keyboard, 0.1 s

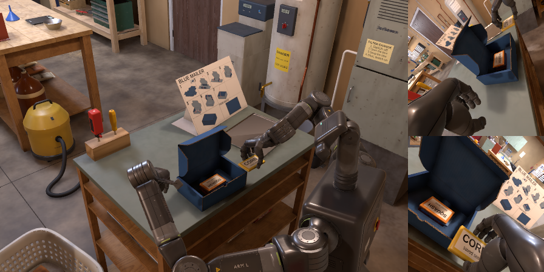R 202 890 1161, -2 100 2, -68 -3 73, 53, tips 15 12 124, 21 80 126, 4 80 126, -13 79 122, -28 75 109. L -131 867 941, -3 99 12, -26 11 -96, 24, tips 15 -27 125, 21 -66 126, 4 -66 126, -13 -67 122, -28 -69 109. Base. Camera 1874, 1 55 83, 100 -2 0

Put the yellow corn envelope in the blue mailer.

R> a20 f1 s10 x15
